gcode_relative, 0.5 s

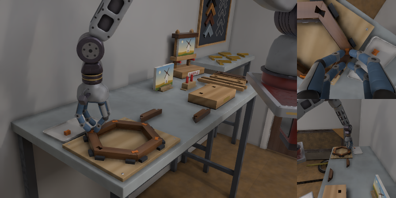R 781 92 870, 0 -8 -100, 100 -1 0, 10, tips 18 -11 147, 18 15 146, -18 10 146, -18 -10 146. Base. Camera 527 835 1252, 11 -93 -35, -99 -13 5

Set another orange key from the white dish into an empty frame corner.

G91 G1 X1.0 Y-0.8 Z3.2 A0.0 B0.0 C0.0 S25.7
M100 (thumb) 0.0 -1.8 -0.3
M100 (index) 0.0 6.3 -0.7
M100 (middle) 0.0 4.1 0.0
M100 (ring) 0.0 -5.5 -0.1
